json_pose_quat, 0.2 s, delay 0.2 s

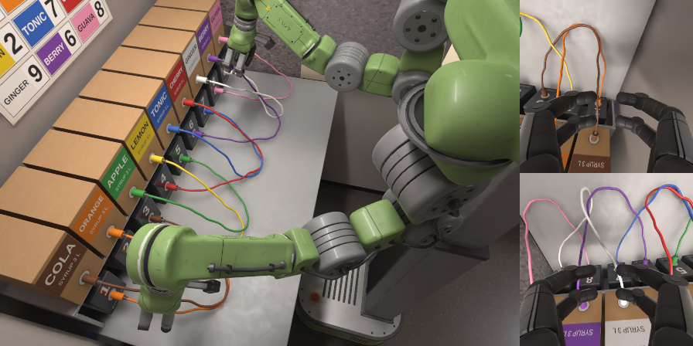R 529 -260 1092, 22 -2 -98, 10 100 0, 24, tips 18 -20 130, 18 20 130, -18 20 130, -18 -20 131. L 467 414 1082, 29 5 -96, -20 98 0, 24, tips 18 20 131, 18 -20 131, -18 -21 130, -18 20 131. Base. Camera 221 503 1721, 19 -53 -83, -96 -27 -4
{"right": {"position": [0.529, -0.260, 1.092], "rotation": [0.109, 0.048, 0.993, -0.004], "gripper": 0.024, "thumb": [0.018, -0.020, 0.130], "index": [0.018, 0.020, 0.130], "middle": [-0.018, 0.020, 0.130], "ring": [-0.018, -0.020, 0.131]}, "left": {"position": [0.467, 0.414, 1.082], "rotation": [0.149, -0.097, 0.984, 0.013], "gripper": 0.024, "thumb": [0.018, 0.020, 0.131], "index": [0.018, -0.020, 0.131], "middle": [-0.018, -0.021, 0.130], "ring": [-0.018, 0.020, 0.131]}, "base": [0.000, 0.000, 0.000]}

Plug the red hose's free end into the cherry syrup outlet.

{"right": {"position": [0.520, -0.359, 1.092], "rotation": [0.131, 0.075, 0.988, -0.012], "thumb": [0.018, -0.020, 0.131], "index": [0.018, 0.021, 0.131]}, "left": {"thumb": [0.018, 0.020, 0.130]}}
